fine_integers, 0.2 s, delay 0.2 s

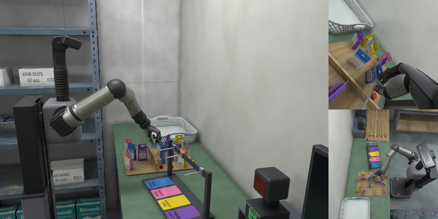R 521 38 141, 0 0 -100, 100 1 0, 7, tips 13 29 104, 20 49 105, 5 49 105, -8 34 50. Base. Camera 254 -1393 721, 21 94 -26, 98 -22 1
52100,3837,14063,22066,22300,36,708,1277,2909,10382,1966,4879,10543,484,4875,10507,-812,3365,4968,0,0,0

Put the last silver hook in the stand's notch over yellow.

54350,-6033,23752,21556,22890,39,0,1380,3962,10036,1849,4327,10289,508,4378,10225,-811,3466,4793,1,2,0
